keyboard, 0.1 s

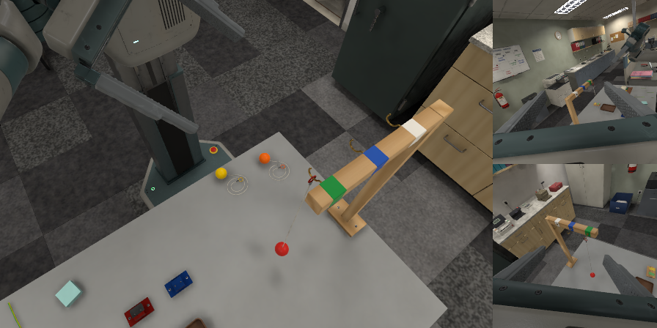R -44 273 284, 79 59 -16, -41 33 -85, 128. L 317 194 689, -23 7 -97, -96 13 24, 128. Camera 1729, 0 87 50, 100 0 0

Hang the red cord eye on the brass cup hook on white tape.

R> d15 f10 w5 k2 e3 j1
